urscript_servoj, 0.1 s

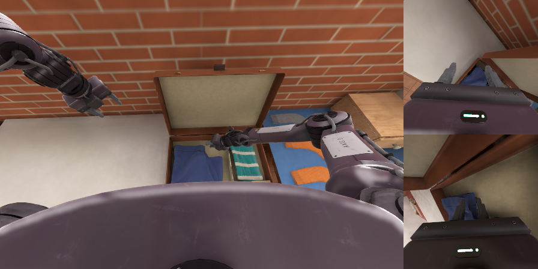R joints 62 32 -123 75 -2 8 -29, 472 -66 74, 20 61 -77, -23 -73 -64, 25. L joints 133 71 -126 116 -77 4 -9, 472 336 449, 27 -1 -96, 60 -78 18, 69. Torso joints 934. Base. Camera 122 -1 847, 48 -2 -88, -4 -100 0
servoj([1.0784, 0.5646, -2.1519, 1.3004, -0.0404, 0.1392, -0.5132]) # right
rq_move(197) # right
servoj([2.3255, 1.2477, -2.2042, 2.0277, -1.3445, 0.0642, -0.1510]) # left
rq_move(95) # left
set_torso([0.934])
set_base([0.000, 0.000, 0.0000])

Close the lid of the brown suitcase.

servoj([1.1094, 0.6016, -2.1521, 1.3621, -0.0585, 0.1227, -0.5148]) # right
set_base([0.000, 0.000, 0.0002])
